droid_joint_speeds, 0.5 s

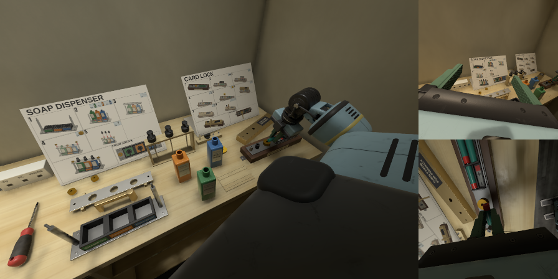R joints -2 59 40 107 -117 90 101, 360 -609 102, 27 -7 -96, -93 26 -27, 13. L joints 43 51 18 133 -96 56 -9, 474 284 421, 76 -65 -7, -65 -75 -14, 110. Torso joints 425. Base. Head -43 42. Camera 166 -56 560, 55 -50 -67, -68 -74 0

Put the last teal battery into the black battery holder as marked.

[0.07, 0.09, -0.03, -0.55, 0.07, -0.19, -0.43, 0.90, 0.00, 0.00, 0.00, 0.00, 0.00, 0.00, 0.00, 0.00, 0.000, 0.000, 0.000, 0.000, 0.00, 0.00]
